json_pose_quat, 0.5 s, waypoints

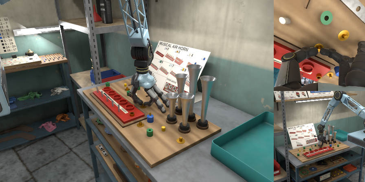R 706 152 32, 0 0 -100, 48 -88 0, 4, tips 0 -16 158, 30 121 160, 0 12 160, -30 121 160. Base. Camera 210 -593 523, 48 77 -42, 84 -54 -4
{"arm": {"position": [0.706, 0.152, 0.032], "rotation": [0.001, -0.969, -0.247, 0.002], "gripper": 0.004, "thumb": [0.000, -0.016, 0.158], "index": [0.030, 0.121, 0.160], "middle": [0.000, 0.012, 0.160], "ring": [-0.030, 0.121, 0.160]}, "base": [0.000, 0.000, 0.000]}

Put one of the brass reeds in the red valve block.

{"arm": {"position": [0.699, 0.157, 0.056], "rotation": [0.001, -0.968, -0.251, 0.002], "gripper": 0.000, "thumb": [0.000, -0.011, 0.156], "index": [0.030, 0.106, 0.170], "middle": [0.000, 0.004, 0.156], "ring": [-0.030, 0.106, 0.170]}}
